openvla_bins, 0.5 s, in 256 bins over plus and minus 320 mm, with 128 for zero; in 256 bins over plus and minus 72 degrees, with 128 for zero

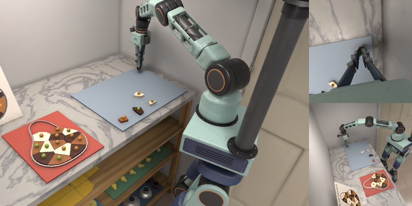R -86 -227 1475, -10 82 57, 58 -42 70, 12. Base. Camera 719, 10 -82 -56

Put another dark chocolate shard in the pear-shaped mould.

109 137 91 127 130 129 0 128 128 128
